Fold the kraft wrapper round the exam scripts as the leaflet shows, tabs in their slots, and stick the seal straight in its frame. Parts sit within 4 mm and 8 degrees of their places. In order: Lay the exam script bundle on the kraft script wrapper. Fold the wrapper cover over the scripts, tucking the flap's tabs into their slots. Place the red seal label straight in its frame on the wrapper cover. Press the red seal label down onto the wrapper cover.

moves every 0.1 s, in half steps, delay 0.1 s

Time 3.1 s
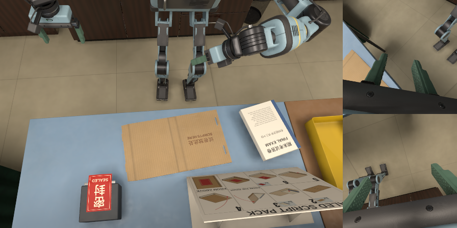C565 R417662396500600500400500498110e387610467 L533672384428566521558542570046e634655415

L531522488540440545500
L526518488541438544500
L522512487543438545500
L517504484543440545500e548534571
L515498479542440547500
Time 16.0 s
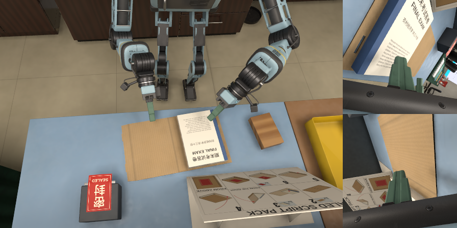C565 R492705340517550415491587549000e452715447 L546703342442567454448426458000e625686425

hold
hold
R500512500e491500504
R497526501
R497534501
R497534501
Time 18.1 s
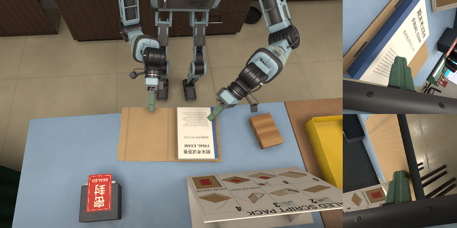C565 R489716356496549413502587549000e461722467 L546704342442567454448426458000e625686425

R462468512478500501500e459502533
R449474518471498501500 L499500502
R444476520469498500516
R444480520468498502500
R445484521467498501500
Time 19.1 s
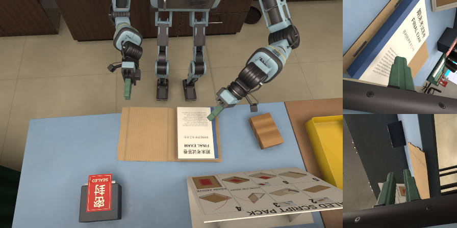C565 R464706365498502400500600502016e447721494 L545704342442567454448426458000e625686425

R496500502497500501500
hold
R500500500
R500504500 L500504500
R499522497 L502516504500498500500
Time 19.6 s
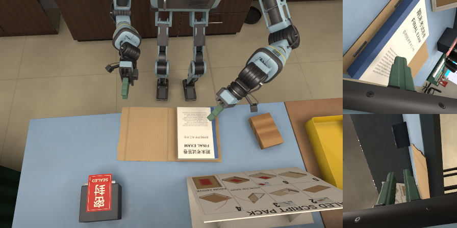C565 R463706366498500400500600500016e447720495 L545704342442567454448426458000e625686425

R499542497500498500500 L503530507500496500500
R499556497 L504532505
R500556496500498500500 L502528501
R500540488 L500524500
R500522481500498500500 L499522502
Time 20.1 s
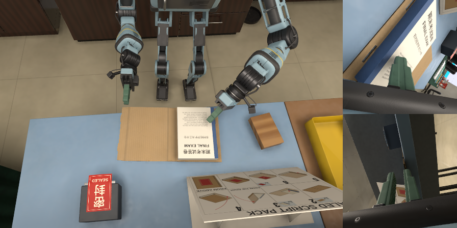C565 R463718364499500400500600500016e455721496 L546711342443567453448426457000e625689427

R499510478 L500514500
R498504480
R499502486
hold
R501500498
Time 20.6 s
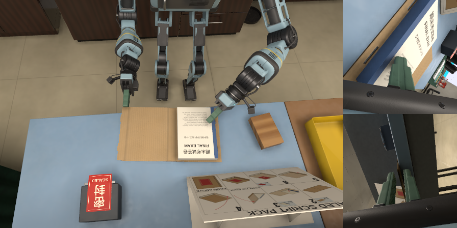C565 R463720360500500400500600500016e455722492 L546711342442566452449425458000e625689428

R500498500500500500484
hold
hold
R501502498
hold
hold
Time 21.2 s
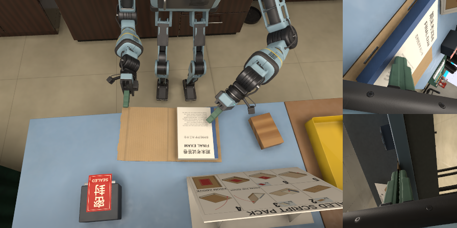C565 R463719360500500400500600500002e455722492 L546711342442566452449425458000e625689428

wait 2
R501494498501500505500
R501486498502500513500
R501476498499500521500
R503470499501500526500e461496491
R504464498499500532500e450492486
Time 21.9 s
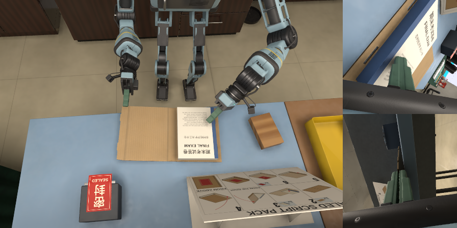C565 R463716360500500400489599500002e450722491 L546711342442566452449425458000e625689428

R505460499500500535500e448490482
R508460498500498538500
R511462497500498538500
R511462497500498538500
R513462498502498536500
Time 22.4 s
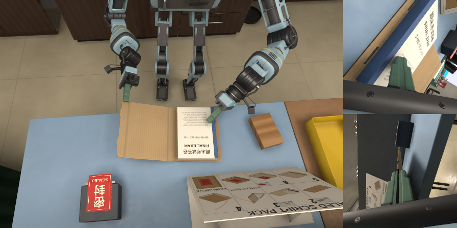C565 R465705361499500400457590500002e437719486 L546711342442566452449425458000e625689428

R515462498502498536500
R515464498500500538500e457484462
R518464497500500538500
R520464498500498538500
R523464497500498538500
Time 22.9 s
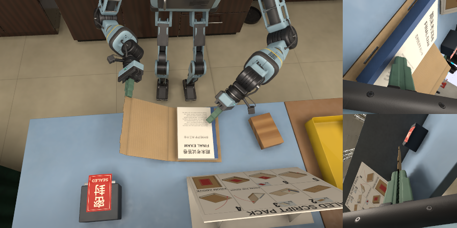C565 R470695361499500400429571500002e428715476 L546711342442566452449425458000e625690428

R523468497500500538500
R525470497500500538500
R527470498500500538500e488486458
R528470496500500538500e492486455
R530472497499500537500e498488457
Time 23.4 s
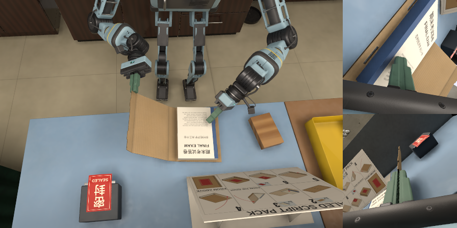C565 R476686360500500400409542501002e425712465 L546711342442566452449425458000e625689428

R532474498499500537500
R532474498499500537500
R534476497500500538500
R534478497500500538500
R534480497499500537500
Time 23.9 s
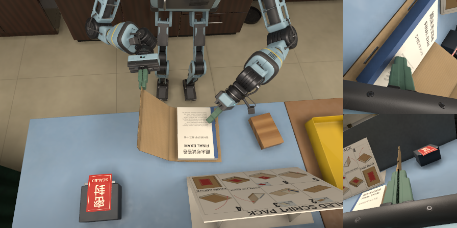C565 R485679360499501400400510501002e428710454 L546711342442566452449425458000e625689428

R536482498499498537500e512490461
R539484498498498538500e513488459
R539486498499500539500e517488461
R537486497499500539500e520490463
R536488498499500537500e521490466
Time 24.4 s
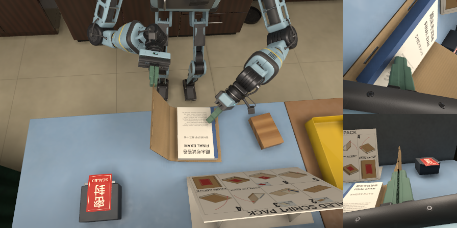C565 R495674360500501400403475500002e433707444 L546711342442566452449425458000e625689428

R539490498499500537500
R540492499499498537500
R540494499499498537500
R540496499499498537500
R540498499499498539500
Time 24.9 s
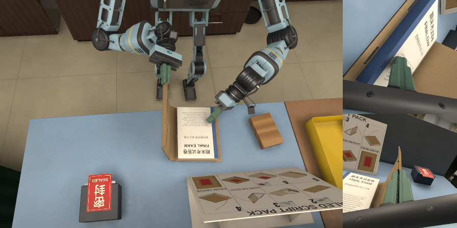C565 R505672360499501400417445500002e440705435 L546711342442566452449425458000e625689428

R540498499499498539500e521484469
R538500500499498537500e520484470
R538502500499498537500e521486473
R539506501499498537500e522486476
R539506501499498537500
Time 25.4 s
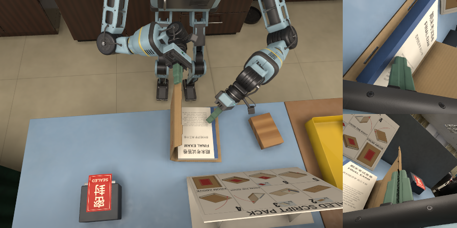C565 R516672360499500400441419500002e447701427 L546711342442566452449425458000e625690428

R538508500500498538500
R535510500500498538500 L500512500
R532510501500498538500 L500502500
R532512501500498538500 L502488501
R532514501499498537500e516484482 L505468503
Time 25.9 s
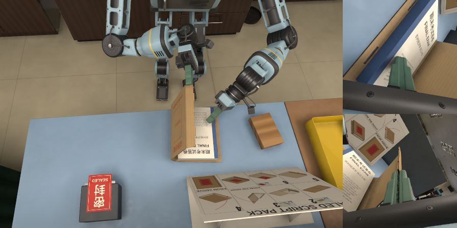C565 R525674360499501400471404500002e454698423 L546711342443567452449426457000e626689427

R531514500499498537500e516482482 L515452509
R529514502500498538500e517484484 L541456525
R529516502500498538500 L568464539500500500530
R529518502500498538500 L585468542499496502500
R529518502500498538500 L585470537495490504500
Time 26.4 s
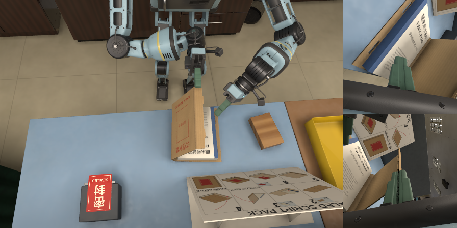C565 R533678360499500400505400500002e459695419 L557700349443567452449426457008e638685433

R528520500500498538500 L573476519490480505500
R527520502500498538500 L561484500487472506500
R523522500500500538500e517486487 L551488489486470508500
R523522500502500536500e519484488 L548490487485468510500
R522522502502500536500 L548490487485468510500
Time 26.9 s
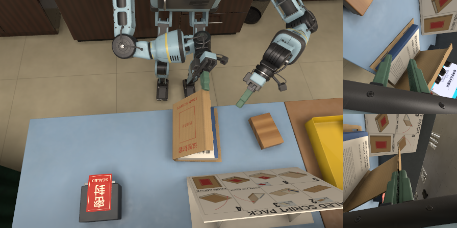C565 R540684360500500400539408500002e465691416 L574695351452557434463418456030e648685446

R522524502500500538500 L549490488485468510500
R521526501500500538500 L549492488485468510500
R519524500502500536500 L549490488483468508500
R514520499500500531500 L548488490483470508500
R512516500499500525500 L546490490486470508500
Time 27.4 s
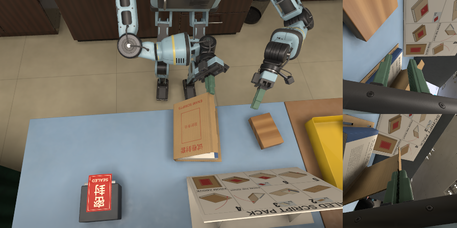C565 R546690360499500400567426500002e470689415 L588692348470543415483410461030e648692455

R504510500501500514500 L537492492489474507500
L527496493491482504500
L515498498495490501500
hold
hold
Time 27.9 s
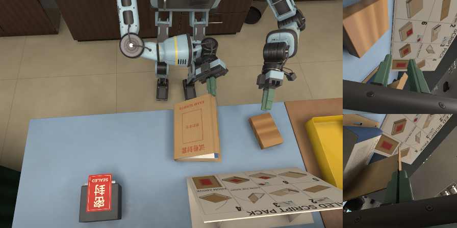C565 R547692360500500400573432500002e470689415 L596690346484534407494406466030e645696458

L498500499
R502502501501500503500
R507512500500500507500
R513522501500500516500
R519534500500500523500e522496499
R521542501500500531500
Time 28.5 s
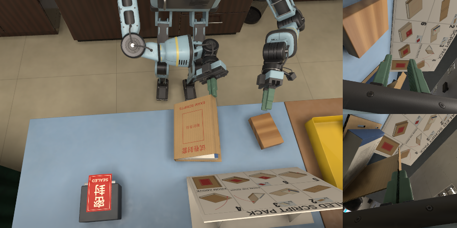C565 R549695360500500400578437500002e473689415 L596690346484534407494406466030e645697458

R521546501501500533500
R518548501499500532500
R513546501500500531500
R509540501500500531500
R504532500500500531500
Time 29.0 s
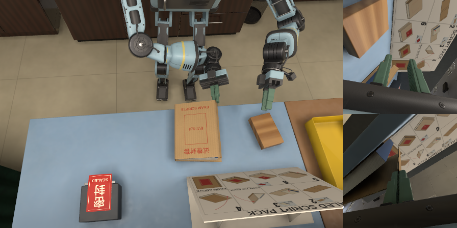C565 R553707360500500400593462500002e479690417 L596690346484534407494406466030e645697458

R502524501500500531500
R499514502501500526500
R499508502501500522500
hold
R500502500500500504500
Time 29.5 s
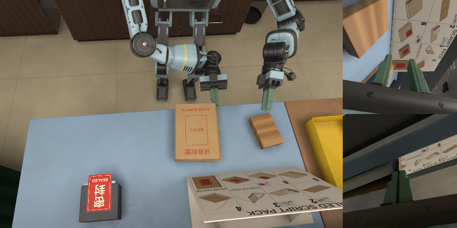C565 R553712360500500400599485500002e480689417 L596690346484534407494406466030e645697458

hold
hold
R502506501500502507500
R502514501501502510500
R502518501500500507500
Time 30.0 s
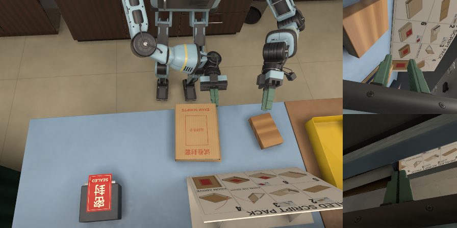C565 R554713360499500400599489499002e481690417 L596690346484534407494406466030e645697458

R502516501500500504500
R502510501499500509500
R499504502499500513500e503492495
R497502501500500516500
R497502501500500519500
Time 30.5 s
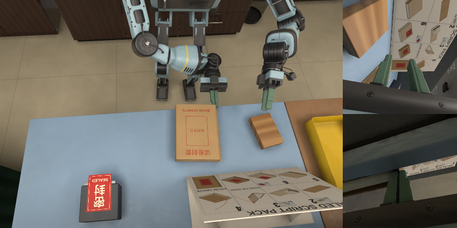C565 R554715360499500400600497499002e482689417 L596690346484534407494406466030e645696458

R497502501500500519500
R497504501501500514500
R499500502499500502500
R500502500501500491500
R502504501501500487500
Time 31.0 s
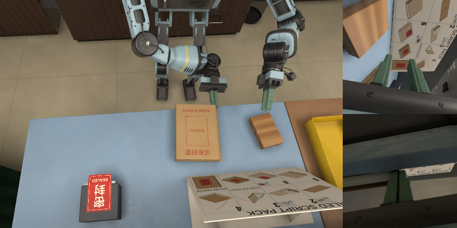C565 R553716360499500400600504499002e482689417 L596690346484534407494406466030e645697458

R502508501499500486500
hold
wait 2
R500504500
R500502500501500494510
hold
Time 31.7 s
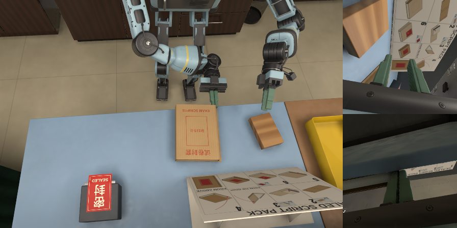C565 R554716360499499400600500499002e482689417 L596690346484534407494406466030e645697458

hold
hold
R500498504
R500498523
R498496541501500498518
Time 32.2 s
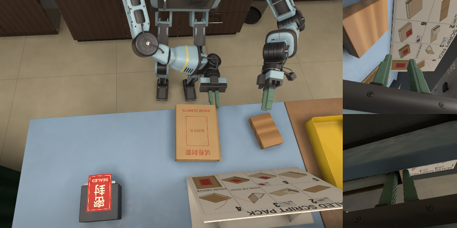C565 R554716361499500400600498499012e482690418 L596690346484534407494406466030e645697458

R490488548501500494500
R476478544503502483500
R452462525506504466500
R430448507508506451500e427496486
R419440498510506445500e417492487
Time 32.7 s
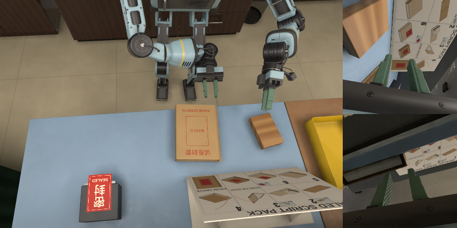C565 R546710371498504400598480497030e470691416 L596690346484534407494406466030e645696458

R419440498510506445500e414496495
R419444495510508445500e416498503
R418448488509508447500
R417460471507506453500
R419474453507504462500
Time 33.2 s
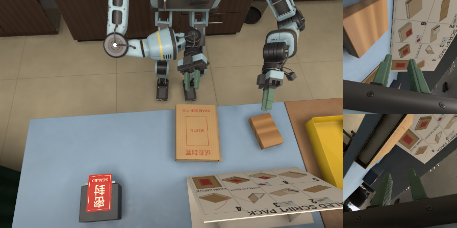C565 R524695369497515401575435488030e447690417 L596690346484534407494406466030e645696458

R421484441504504470500
R424492433504504474500
R426498429505502477500e432474512
R429498429504502479500e437470511
R429498429504502479500
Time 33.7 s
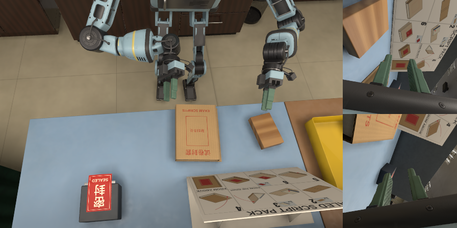C565 R503692352499521402555418482030e427684421 L596690346484534407494406466030e645697458

R429500429504502479500
R427500428504502479500
R427498428504502479500
R429498429504502479500
R429500429505502480500
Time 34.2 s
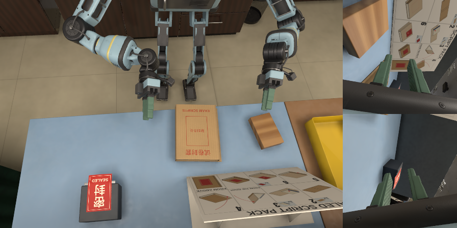C565 R484691332501524403537410478030e417679425 L596690346484534407494406466030e645697458

R429500429506502478500
R428500430505502477500e484476500
R429500431504502479500
R429498429504502479500
R432500431505502480500
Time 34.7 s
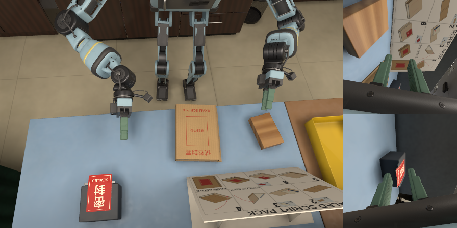C565 R465691313505527404517405474030e413673424 L596690346484534407494406466030e645696458

R434498435504502481500
R448498447502502485500
R460498462503502488500
R479500480
hold
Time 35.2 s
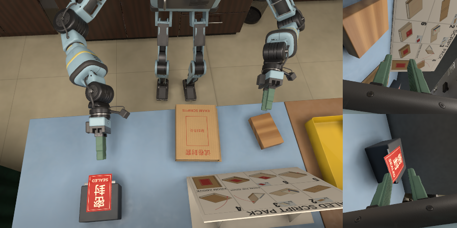C565 R450690298507529405502404471030e415669421 L596690346484534407494406466030e645696458

hold
hold
hold
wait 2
R503502499
hold
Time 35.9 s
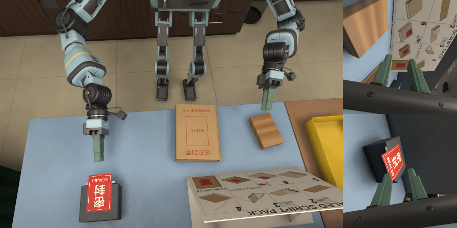C565 R450690298507530405502404471030e415669421 L596690346484534407494406466030e645696458

hold
hold
R497520489
R496538479
R496546472500498500500
R498540468
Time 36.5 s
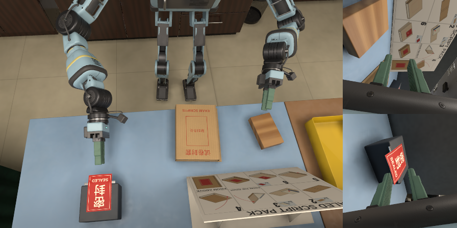C565 R450696295507530405502404471030e420672418 L596690346484534407494406466030e645696458

R500528469
R500514472
R499506474
R501502475
R502500485
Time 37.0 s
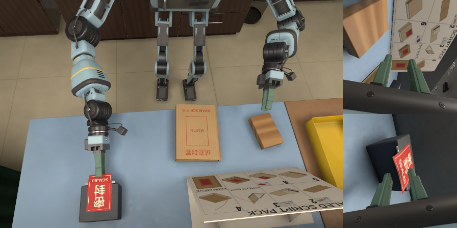C565 R450701287508529405503404471030e429671413 L596690346484534407494406466030e645696458

hold
hold
R500500500500500500470
hold
hold
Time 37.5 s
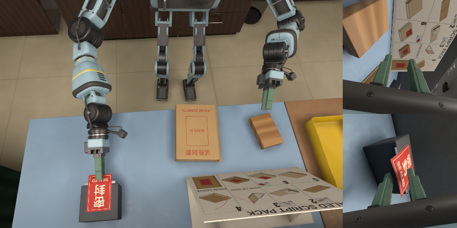C565 R450701286508529405503404471013e430671412 L595690346484534407494406466030e645696458

hold
hold
hold
hold
hold
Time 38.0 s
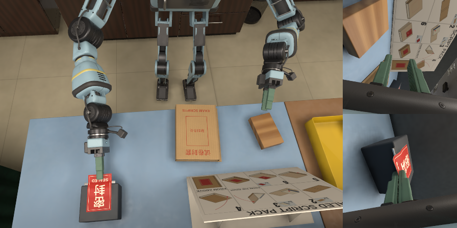C565 R450700286508529405502404472000e430671412 L596690346484534407494406466030e645696458

R500494496
R500480488
R500466481
R501468482
R503466483
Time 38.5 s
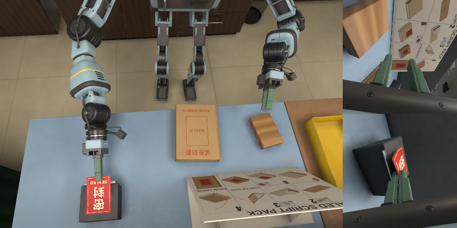C565 R450695283508529405502404471000e431665409 L596690346484534407494406466030e645696458

R501466482
R502464478
R503460476
R503458476
R503460476
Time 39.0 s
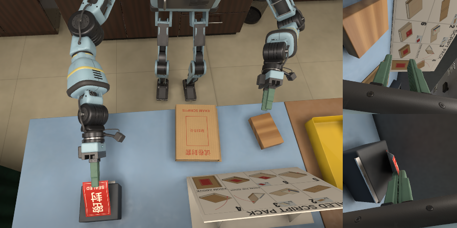C565 R451685277508529405502404471000e436656404 L596690346484534407494406466030e645696458

R501458479
R501456482
R508472495
R516484508
R521492512e474498508
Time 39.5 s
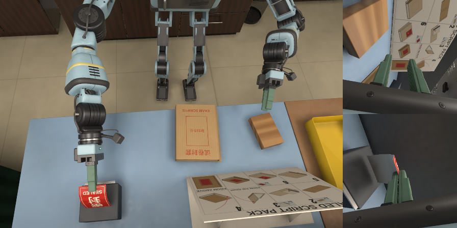C565 R453676274508529405503404471000e439649402 L596690346484534407494406466030e645696458

R521490512
R522492513
R535494523500502500500
R561498542
R579496555498502499500
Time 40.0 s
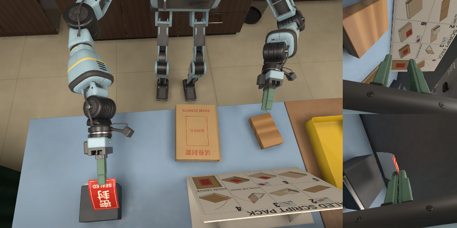C565 R463674281507530405503404470000e432651405 L595690346484534407494406466030e645696458

R584494558497504498500
R585498556
R585502556499502502500
R583504555499502502500e514512497 L490502494504508498470
R583506555498502499500e521512492 L472506485509520494500
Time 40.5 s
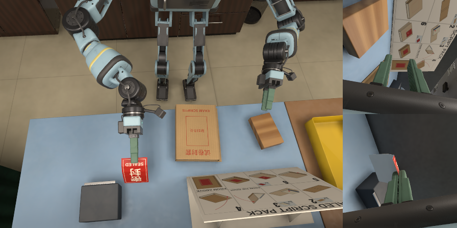C565 R485674296505528404502404472000e432656406 L595691346482535408492406465030e645696457

R578510552498502499500e523514493 L457510474513530487500
R573514549500502500500 L443516467518540483500
R566510545500502500500 L436516463521548480500
R566512545500502500500 L434516462522550479500e478450417
R566516545 L433516464521550480500
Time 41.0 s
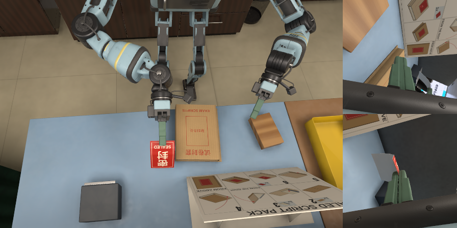C565 R505677310503527404501404473000e439660405 L580694337458554427464416459000e645683439

R569518544498502499500 L434516467523550481500
R566518545 L436516466522550479500
R566520545500502500500e546514493 L436514466522550479500
R563518543499502502500 L440514468520546482500
R558516540 L449512472518542483500
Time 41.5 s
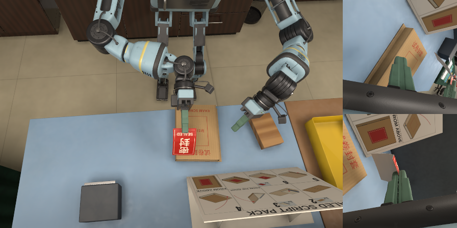C565 R523682322501526404500404474000e451665403 L562699328445575463432434467000e626672416

R553516537500502500500 L456514476515538483500
R549514532 L462510477514532485500
R540512527500502500500 L471508482512524488500
R523506516 L485504491506514494500
hold
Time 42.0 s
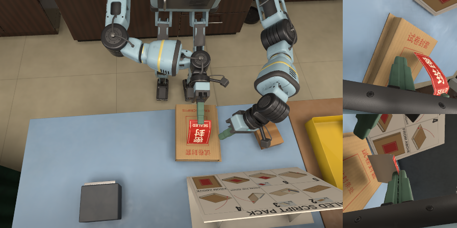C565 R534685329499526403500403474000e460669403 L553701323447584487419445481000e602659404

hold
hold
hold
hold
hold
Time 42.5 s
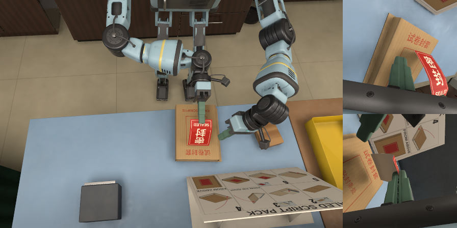C565 R534685329500526404500404474000e460669403 L553701323447584487419445481000e602659404

hold
R498500499
hold
hold
hold
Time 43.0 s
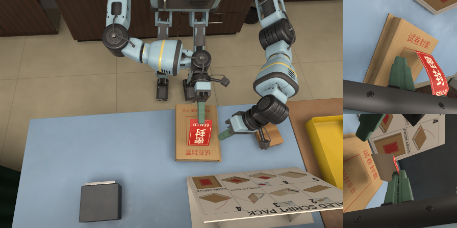C565 R534685329500526404500404474000e460669403 L553701323447584487419445481000e602659404

R502518508
R502536515e499514506
R501542522e498518508
R500536523498500499500e498518508
R501532526
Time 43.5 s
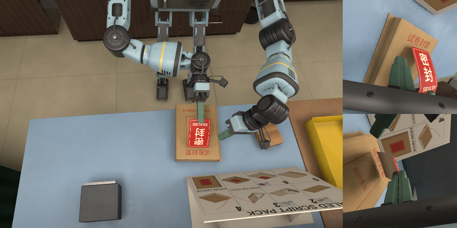C565 R534693334500526403500403474000e460673405 L554701323447584487419445481000e602659404

R500522528
R501522526503500499500
R500524523504500500500
R500526519504500500500
R500526516507500500500
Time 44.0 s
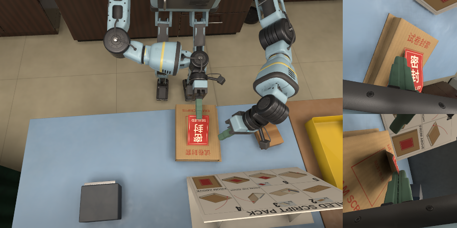C565 R534699340500528404500404472000e459677407 L554701323447584487419445481000e602659404

R500526512
R499522509504500500500
R500524507504500500500
R500524507504500500500
R500524507504500500500
